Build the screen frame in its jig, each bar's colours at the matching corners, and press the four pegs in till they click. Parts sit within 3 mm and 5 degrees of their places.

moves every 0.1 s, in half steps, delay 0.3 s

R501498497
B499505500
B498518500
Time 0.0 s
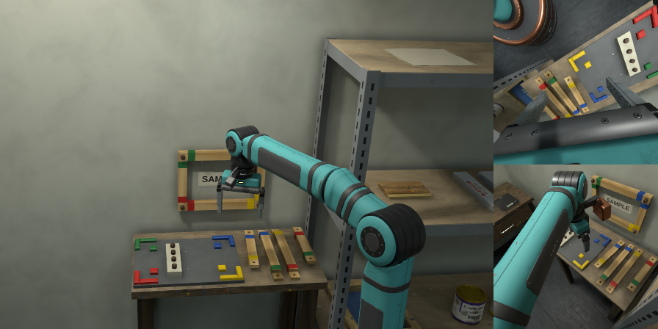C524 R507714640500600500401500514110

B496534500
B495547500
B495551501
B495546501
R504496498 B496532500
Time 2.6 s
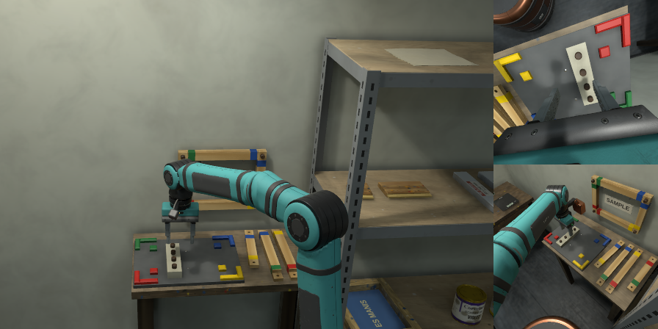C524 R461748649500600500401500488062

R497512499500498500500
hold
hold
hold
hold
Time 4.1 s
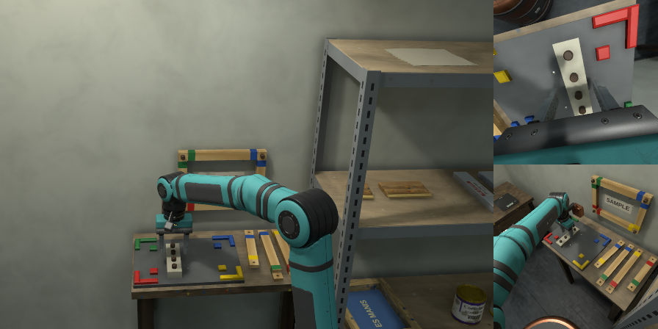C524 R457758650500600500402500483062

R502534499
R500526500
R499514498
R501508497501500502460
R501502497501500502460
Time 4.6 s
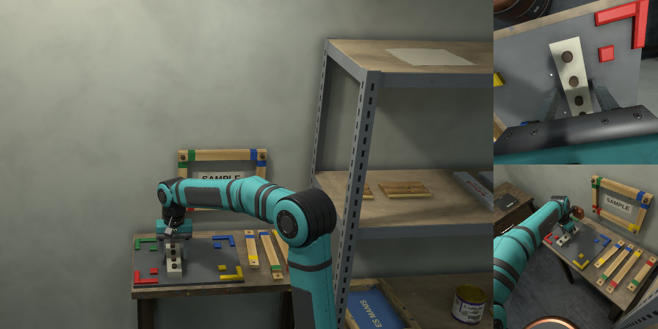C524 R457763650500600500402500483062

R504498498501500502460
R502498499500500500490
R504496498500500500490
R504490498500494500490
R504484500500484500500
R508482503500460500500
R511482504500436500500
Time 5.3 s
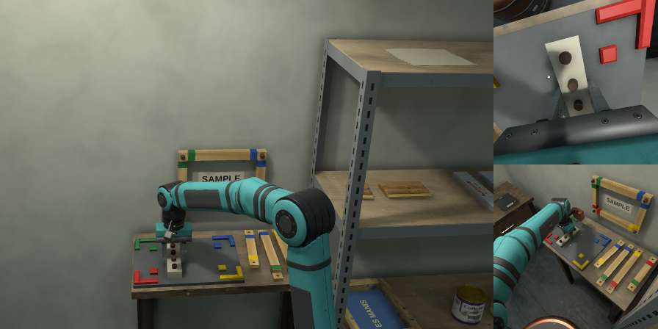C524 R456765650500600500402500483044

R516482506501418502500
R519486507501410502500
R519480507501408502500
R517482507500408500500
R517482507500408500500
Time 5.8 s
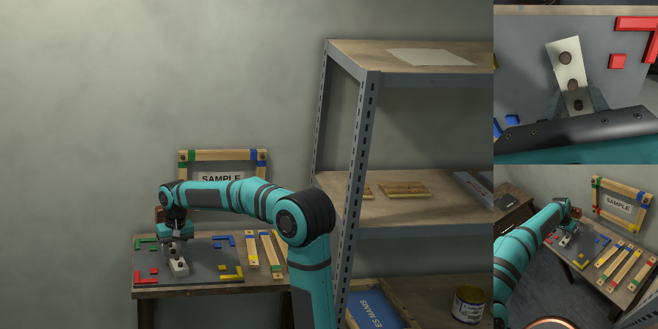C524 R458765651500600500411500455044

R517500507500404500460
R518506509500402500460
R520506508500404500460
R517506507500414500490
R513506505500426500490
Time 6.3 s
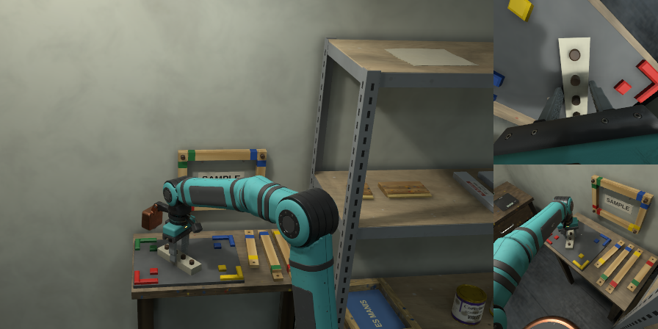C524 R461762653500600500455500411051

R511512504500446500490
R507518501500464500490
hold
hold
R504518498499496498500
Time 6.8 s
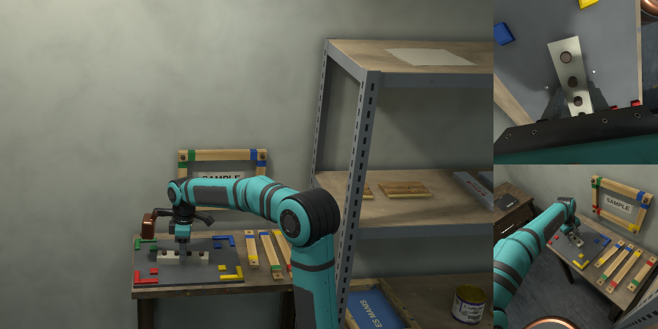C524 R463763654499600500509500400044

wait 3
R504510498
R504502498499498498518
R504496498
R502486499
R501470497
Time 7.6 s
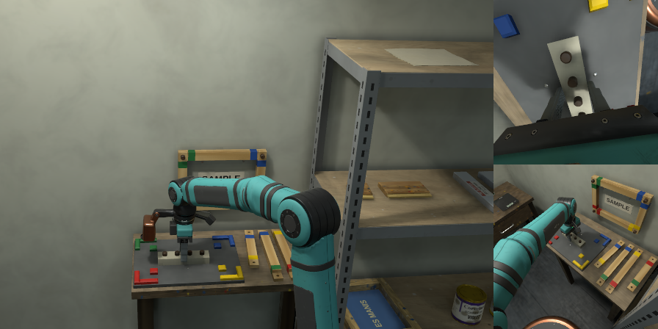C524 R464763655499600500516500401046

R507460497500502500484
R535452499500516500500
R569450500500534500500
R604462503500552500500
R628478507500566500500
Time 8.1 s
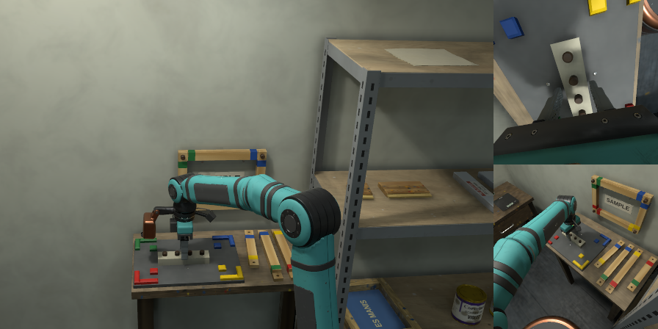C524 R464760655500600499516499401046

R639492511500572500500
R645496514502574499500
R646496516502576499500
R645496519501576497500
R645496523499576498500
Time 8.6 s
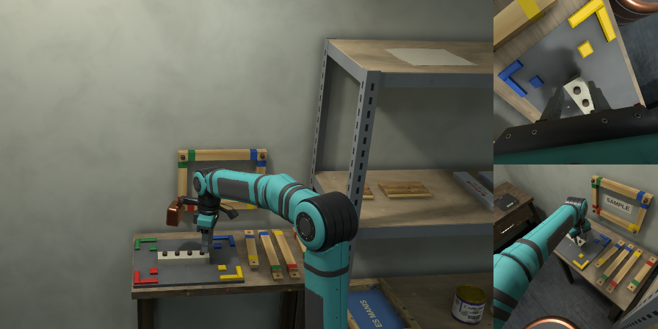C524 R485755656499600499478499402046

R644498526499576498500
R645498528502576499500
R645498530502576499500
R644498532501574497500
R641500534501574497500
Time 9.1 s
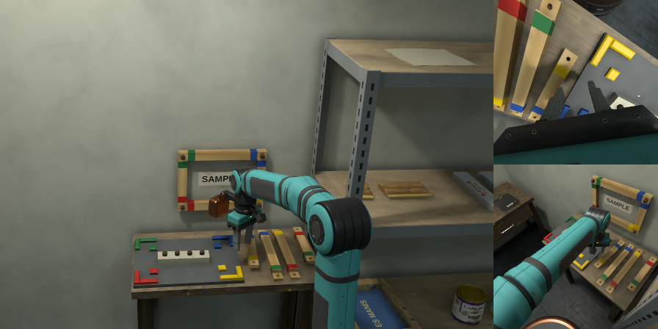C524 R513754661499600499433499426046

R628506536501568497500
R612514530501560497500
R579526522499542498500
R548532512499524498500
R522532505
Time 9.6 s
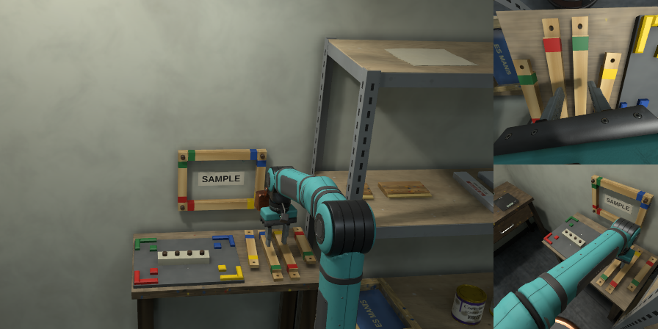C524 R540755668499600500405499468046

R508526503502504499500
hold
hold
R501500497
hold
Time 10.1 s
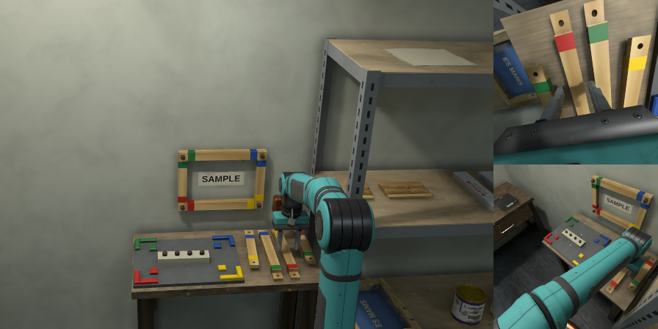C524 R548761670500600500402500482046

hold
R499506498
R499516498
R499530498500498500500
R499536498
R499534498
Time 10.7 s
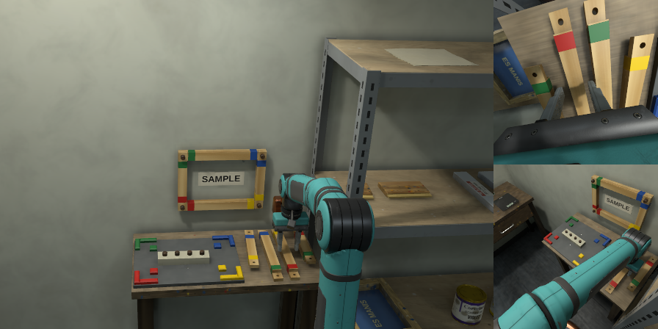C524 R548761670500600500402500482046

R499526498
R499516498
R501508497500500500460
R501502497500500500460
R502500495500500500460
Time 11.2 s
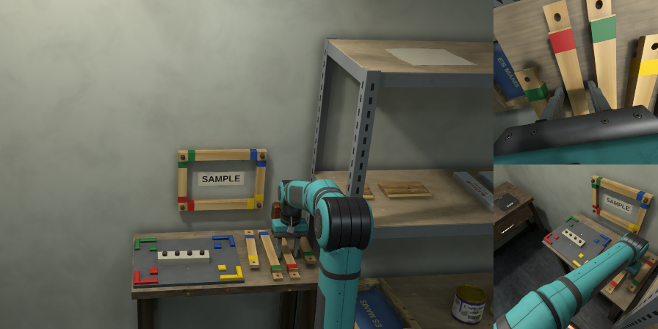C524 R548768670500600500402500481046

R502498495500500500471
hold
hold
hold
hold
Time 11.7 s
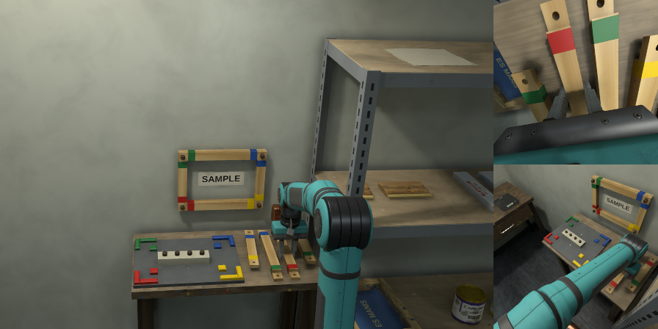C524 R548769670500600500402500481030

hold
R501482497
R498464496
R489432490500506500500
R472412478500516500500
R441416464500534500500
R408436453500550500500
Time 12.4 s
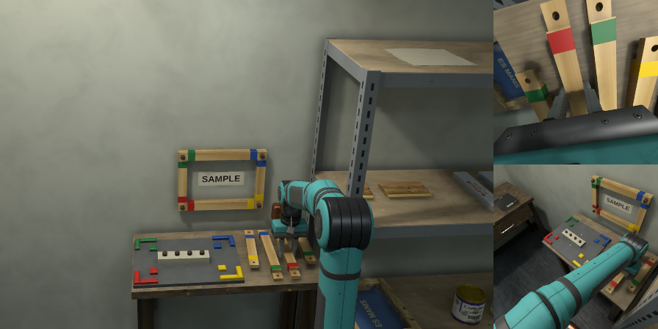C524 R548766669500600500402500481030

R385464447500562500500
R374482446500566500500
R370492443500568500500
R370496443501570502500
R370498443501570502500
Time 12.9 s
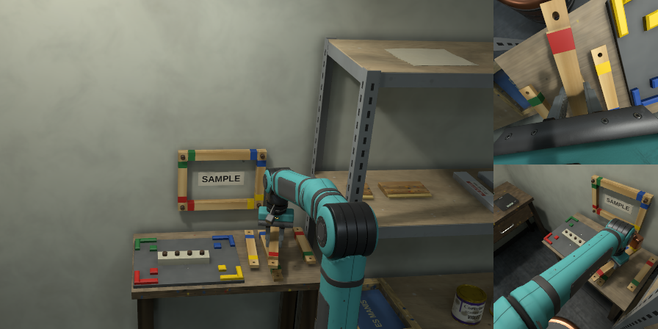C524 R534754662500600500400500509030

R370498443501572502500
R370498443499570503500
R368498444498570501500
R368498444498570501500
R368498444498572501500
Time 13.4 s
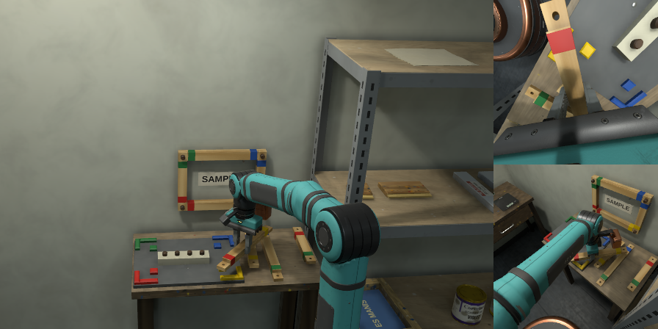C524 R508753651501600501416500554030

R370498443501572502500
R372498442501570502500
R381502447501564502500
R396506455498556501500
R424514468498540501500
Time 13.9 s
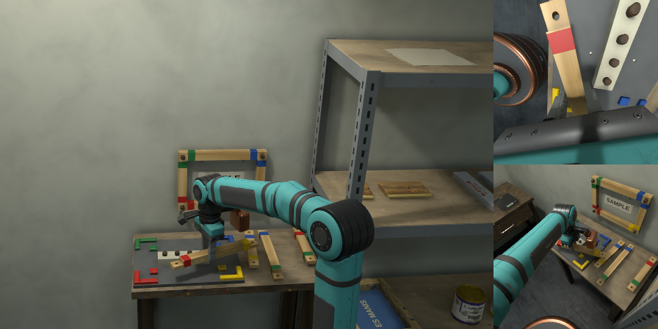C524 R482754640501600500451500587030

R452520479498526501500
R476522487
R490520494501506502500
R496512497
hold
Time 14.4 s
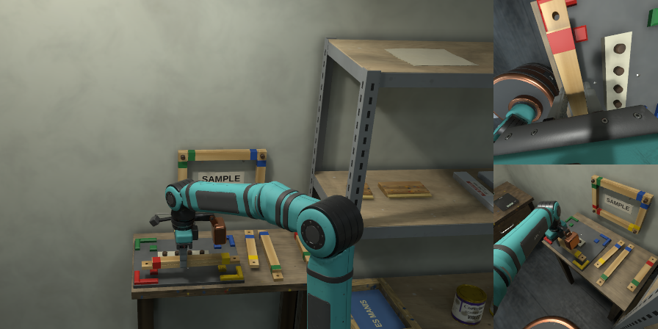C524 R465756633500600500481500598030

R502500499
hold
hold
hold
R501510497
R500522496
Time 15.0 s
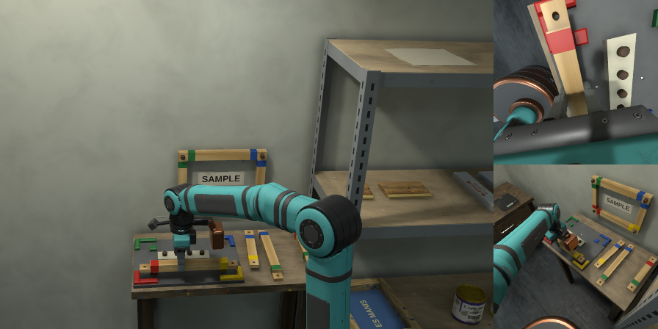C524 R464759633500600500483500598030

R500532496
R503534496
R503528496
R502520499
R501510497
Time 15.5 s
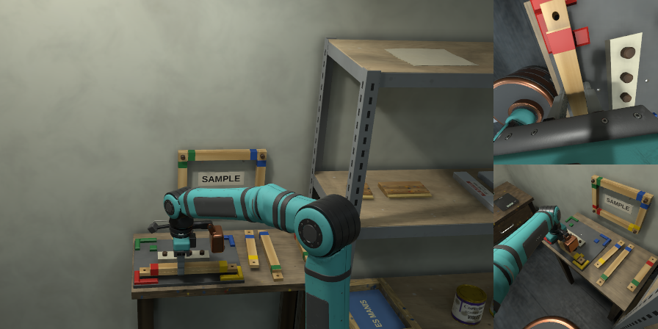C524 R464762633500600500482500598030

hold
hold
hold
R502496499498500501517
R502492499
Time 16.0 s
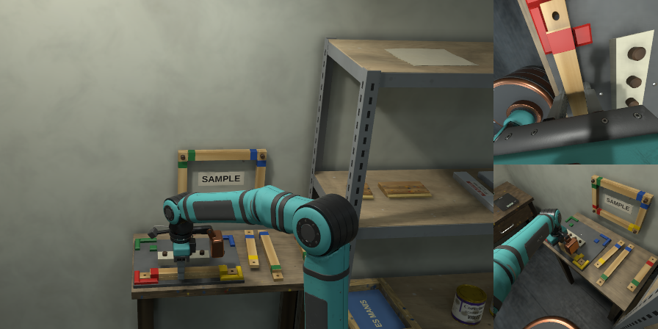C524 R464766632500600500483500598030

R502480499
R504464500500498500500
R521444507500488500500
R544432518500472500500
R576440534500454500500
R602460546501438502500
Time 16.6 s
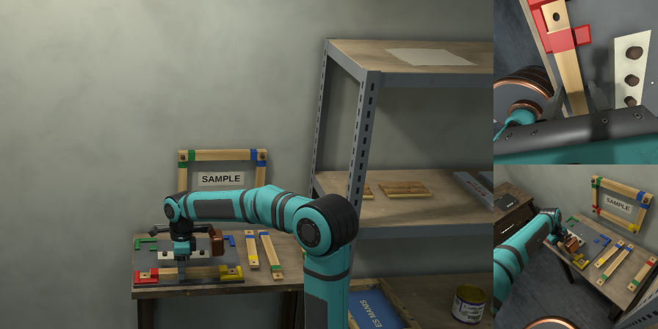C524 R464764633500600499482501598047

R617480554500428500500
R625492557502422499500
R626496559502420499500
R626498559502420499500
R628498558502422499500
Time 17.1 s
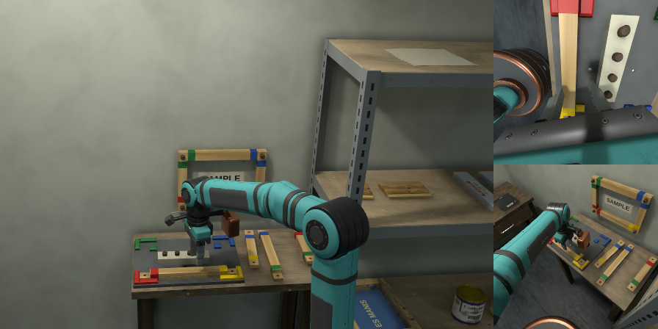C524 R478755639500600499454501589047

R629498560502422499500
R629498560502422499500
R627498561502420499500
R626498559502420499500
R625500557502422499500
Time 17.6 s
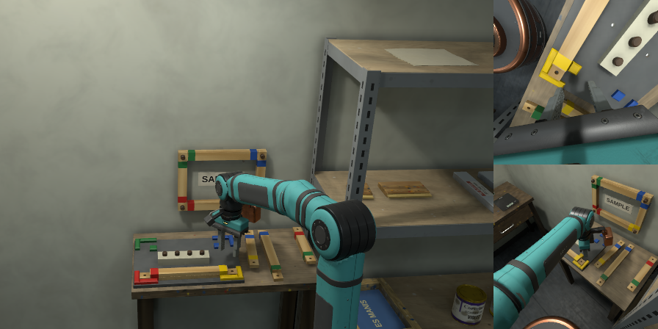C524 R502754651500600499415500552047

R614508552502430499500
R597518544500442500500
R566526530500460500500
R539530517500476500500
R518528505
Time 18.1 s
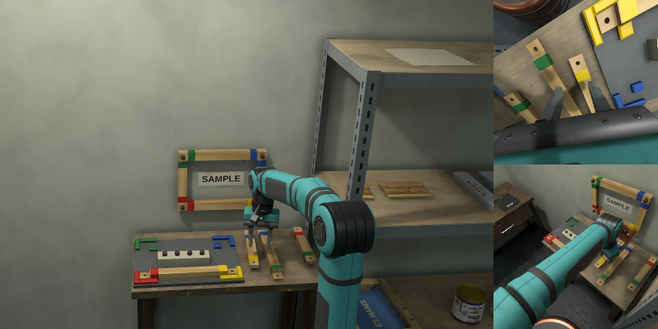C524 R527755663500600500400500501047

R506522499
R502514499
hold
hold
hold
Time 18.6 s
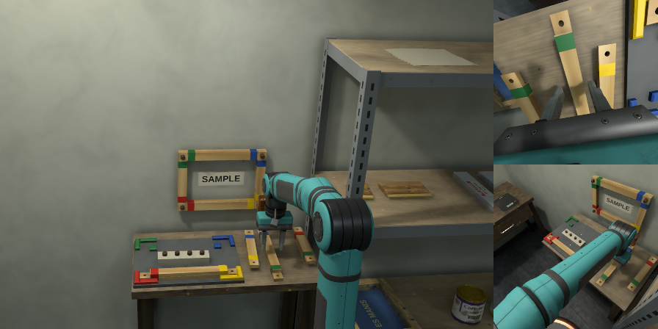C524 R535760667500600499402500483047

hold
R502506499
R502514499
R502528499
R501536497
R499534498502500499500
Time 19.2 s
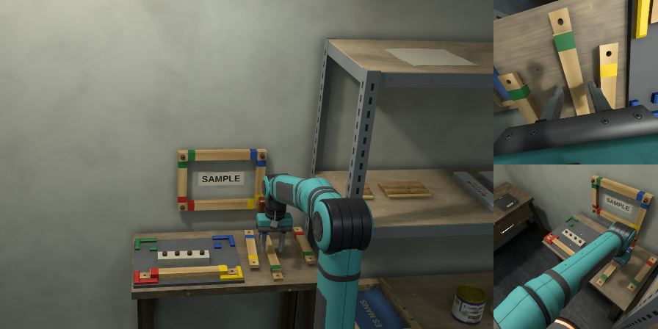C524 R535762668500600500401500483047

R499526498
R499514498
R502508499500500500460
R502502499500500500460
R501500502500500500460
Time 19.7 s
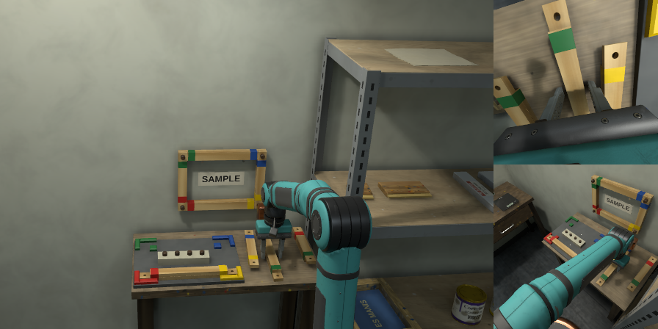C524 R535768668500600500401500483047

hold
hold
hold
hold
hold
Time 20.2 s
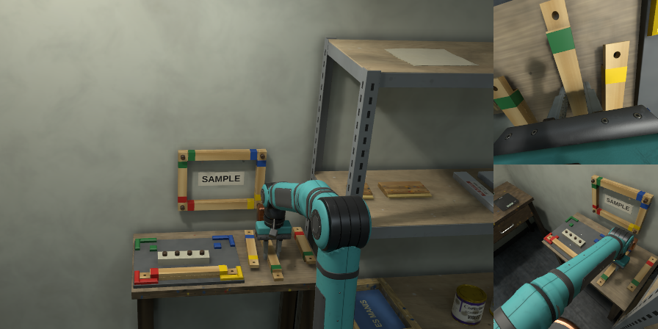C524 R535769668500600500401500483030

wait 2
R502482499
R500462496500502500500
R491428486500508500500
R477406476500516500500
R440414467500538500500
R405438464500558500500
R376470473500574500500
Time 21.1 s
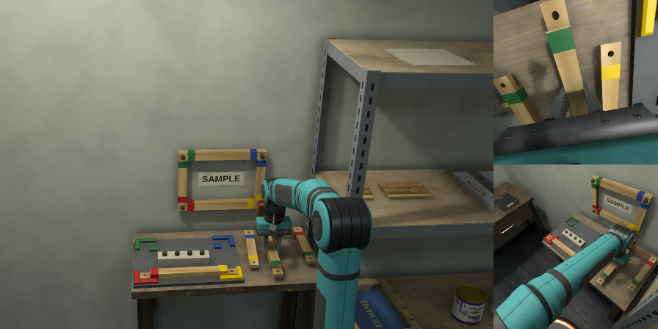C524 R535763667500600500401500485030

R362488485500582500500
R357496498500584500500
R353496509501584502500
R355496517501582502500
R355496526501582502500
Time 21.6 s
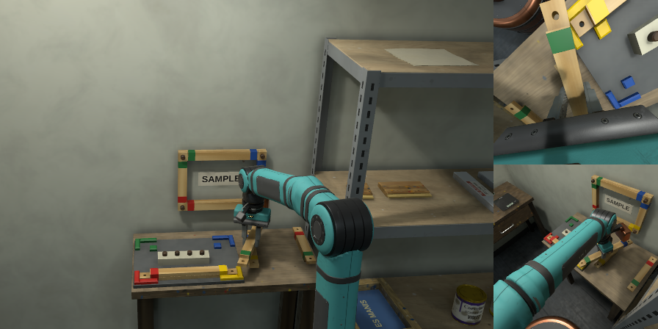C524 R515754662501600500404501527030

R358498533501580502500
R359498539499578503500
R363498546499576503500
R368498553500574500500
R378500555500568500500
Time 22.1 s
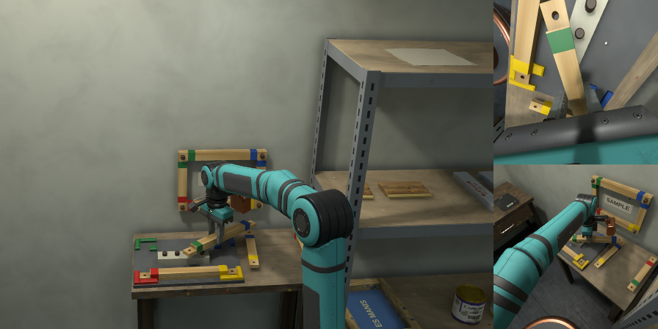C524 R486754667501600500433501574030

R393504550500558500500
R421512538501542502500
R450518524501528502500
R475522512
R491520504
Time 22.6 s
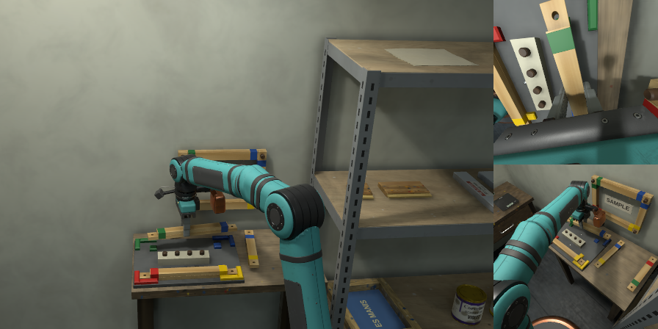C524 R461754677501600499474501597030

hold
R501504497
hold
hold
hold
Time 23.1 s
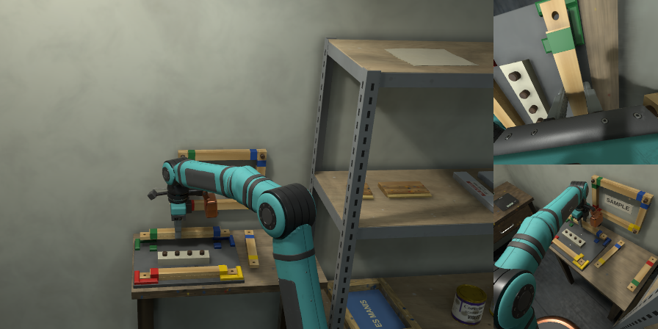C524 R456758680500600500483500598030

R502510499500502500500
R502524499
R502534499
R502536499
R502528499
R502520499
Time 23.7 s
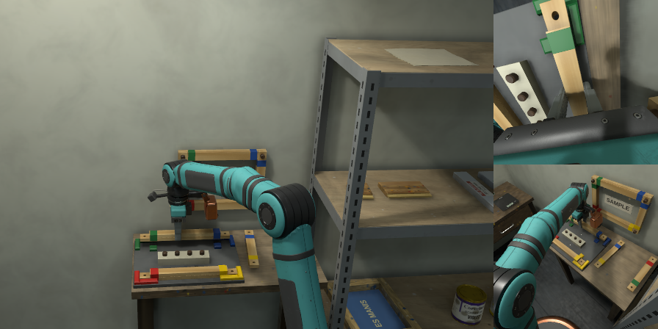C524 R456761680500600500483500599030

R502512499
hold
hold
R501498497501500502517
R501492497
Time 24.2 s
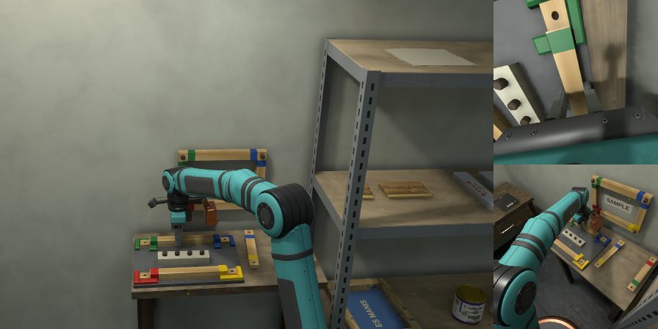C524 R456766680501600500483500599030

R501478497
R507458497
R529440491498492501500
R558432483498482501500
R594444474497470499500
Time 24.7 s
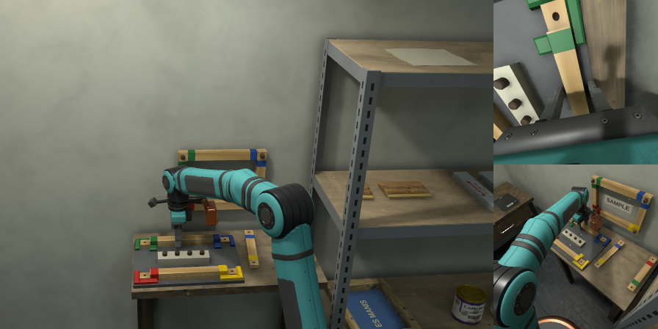C524 R456765680500600500483500599047

R619462467497462499500
R636484465496456497500
R642492467496452497500
R645496470496448497500
R645496474496446497500
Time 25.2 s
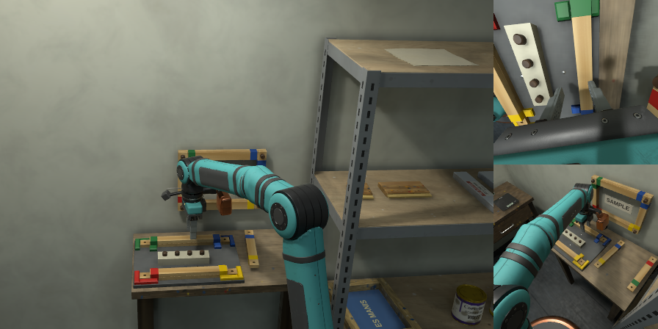C524 R470755676500600499468501595047

R647498478496444497500
R649498481496444497500
R649496486498442496500
R649496490497440495500
R649496495497438495500
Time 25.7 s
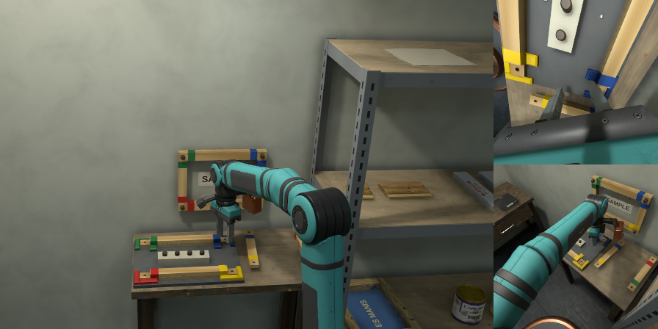C524 R499755671502600496437504577047

R650498498497438495500
R650498503499436494500
R650498507499434494500
R647496515499430494500
R645496523499428494500
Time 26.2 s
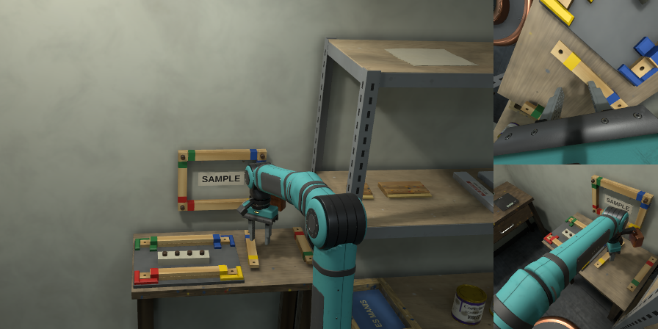C524 R528755670506600496411507545047

R634504529501432493500
R617512530502440495500
R584522526502458495500
R550528520501476497500
R523530511
